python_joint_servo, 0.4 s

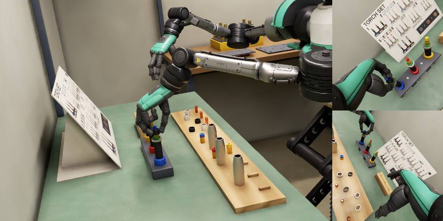R joints 61 64 -34 103 81 -79 -1, 529 -288 183, -1 0 -100, 86 51 0, 96, tips 16 -12 123, 24 106 124, 6 106 125, -10 40 66, -21 39 59. L joints 89 33 -77 80 63 -65 35, 648 92 121, 0 -3 -100, -97 26 -1, 14, tips 16 -31 124, 24 -60 125, 7 -60 125, -10 -43 56, -22 -42 51. Torso joints 251. Base. Camera 774 1106 519, -15 -93 -32, -97 20 -12
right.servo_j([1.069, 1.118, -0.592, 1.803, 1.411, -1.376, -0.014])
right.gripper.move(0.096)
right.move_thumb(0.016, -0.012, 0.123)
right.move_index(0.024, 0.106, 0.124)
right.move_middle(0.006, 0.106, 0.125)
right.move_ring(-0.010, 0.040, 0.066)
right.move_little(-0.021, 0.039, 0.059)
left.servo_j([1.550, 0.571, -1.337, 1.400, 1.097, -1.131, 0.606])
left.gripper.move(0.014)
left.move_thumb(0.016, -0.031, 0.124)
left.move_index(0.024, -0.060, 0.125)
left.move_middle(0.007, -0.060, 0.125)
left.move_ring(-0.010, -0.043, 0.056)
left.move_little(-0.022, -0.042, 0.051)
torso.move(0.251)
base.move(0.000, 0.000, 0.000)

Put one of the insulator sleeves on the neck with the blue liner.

right.servo_j([1.069, 1.119, -0.591, 1.804, 1.411, -1.376, -0.013])
right.move_thumb(0.015, -0.013, 0.123)
right.move_index(0.024, 0.105, 0.124)
right.move_ring(-0.010, 0.041, 0.065)
left.servo_j([1.541, 0.573, -1.340, 1.404, 1.089, -1.123, 0.611])
left.gripper.move(0.000)
left.move_thumb(0.017, -0.039, 0.122)
left.move_index(0.023, -0.054, 0.124)
left.move_middle(0.006, -0.056, 0.123)
left.move_ring(-0.011, -0.042, 0.056)
